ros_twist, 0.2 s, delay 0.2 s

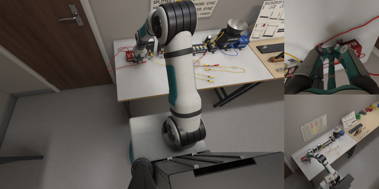R 683 89 824, 26 7 -96, 92 28 26, 7, tips 0 -11 147, 13 -4 147, 7 10 147, -7 10 147, -14 -4 146. Base. Camera 4 177 1539, 44 -7 -90, -17 -99 0

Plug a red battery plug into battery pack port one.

twist: {linear: {x: -0.001, y: -0.002, z: -0.005}, angular: {x: -0.02, y: -0.01, z: -0.03}}
gripper: {position: 0.000}
thumb: {thumb_x: 0.000, thumb_y: 0.005, thumb_z: 0.000}
index: {index_x: -0.017, index_y: 0.005, index_z: 0.003}
middle: {middle_x: -0.007, middle_y: -0.006, middle_z: 0.006}
ring: {ring_x: 0.010, ring_y: -0.018, ring_z: 0.010}
little: {little_x: 0.015, little_y: 0.008, little_z: -0.001}
cmd_vel: {linear: {x: 0.000, y: 0.000}, angular: {z: 0.00}}
